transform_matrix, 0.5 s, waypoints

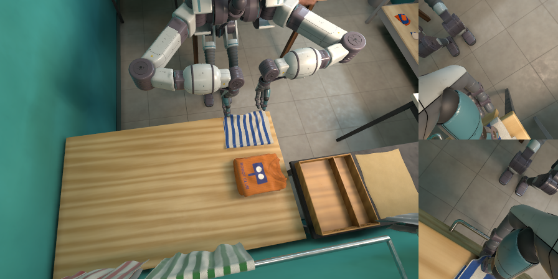R 606 -101 796, 69 -1 -72, -72 0 -69, 0, tips 20 49 153, 31 64 155, 6 69 152. L 594 120 805, 71 0 -70, 70 0 71, 27, tips 21 -35 153, 30 -82 155, 6 -82 154. Base. Camera 1104 -326 1814, -32 8 -94, 16 99 3
right matrix: -0.004 -0.720 0.693 0.606 -1.000 -0.004 -0.010 -0.101 0.010 -0.693 -0.720 0.796; gripper: 0.000; thumb: 0.020 0.049 0.153; index: 0.031 0.064 0.155; middle: 0.006 0.069 0.152
left matrix: 0.000 0.702 0.712 0.594 1.000 0.000 0.000 0.120 0.001 0.712 -0.702 0.805; gripper: 0.027; thumb: 0.021 -0.035 0.153; index: 0.030 -0.082 0.155; middle: 0.006 -0.082 0.154
base: 0.000 0.000 0.000

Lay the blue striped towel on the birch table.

right matrix: -0.004 -0.721 0.693 0.606 -1.000 -0.004 -0.010 -0.101 0.010 -0.693 -0.721 0.796; thumb: 0.023 0.065 0.147; index: 0.029 0.050 0.149; middle: 0.006 0.068 0.152
left matrix: 0.000 0.751 0.660 0.608 1.000 -0.001 0.001 0.120 0.001 0.660 -0.751 0.791
